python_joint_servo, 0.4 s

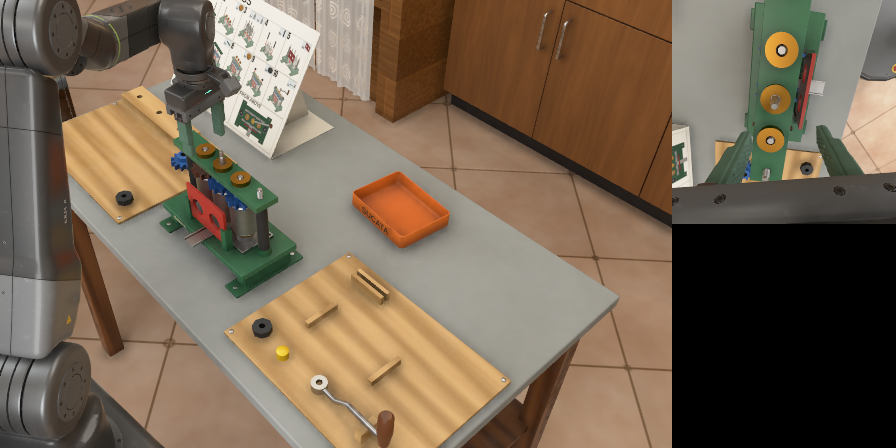R joints -32 36 71 0 73 116, 552 237 232, 0 0 -100, -99 -11 0, 66. Torso joints 443. Base. Camera -76 -620 994, 55 48 -68, 66 -75 1
arm.servo_j([-0.566, 0.629, 1.246, 0.005, 1.268, 2.027])
arm.gripper.move(0.066)
torso.move(0.443)
base.move(0.000, 0.000, 0.000)

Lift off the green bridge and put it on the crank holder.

arm.servo_j([-0.509, 0.670, 1.318, 0.002, 1.154, 2.195])
